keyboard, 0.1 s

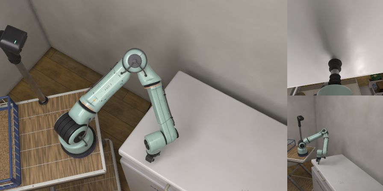R -21 1634 485, -7 99 -12, 84 0 -54, 0. Camera 2568, -3 89 46, 100 4 0

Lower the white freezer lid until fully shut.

> a1 f15 s2 i1 l1
